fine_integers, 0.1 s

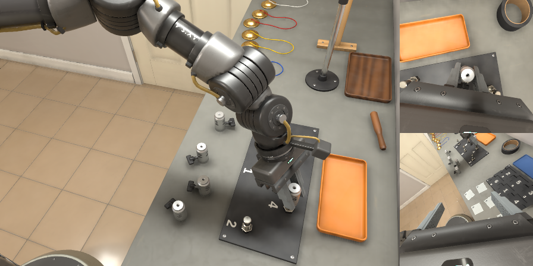R 517 8 259, 1 77 -64, 97 -17 -19, 110. L 686 499 66, 42 -11 -90, -24 -97 0, 27. Camera 718 159 658, -37 52 -77, 87 49 -9
51652,824,25897,-18751,-14405,-6848,11000,68649,49899,6633,29843,-3619,6830,2735

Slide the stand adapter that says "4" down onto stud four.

51648,821,25891,-18754,-14399,-6851,11000,68635,49820,5404,29851,-3614,6832,1603
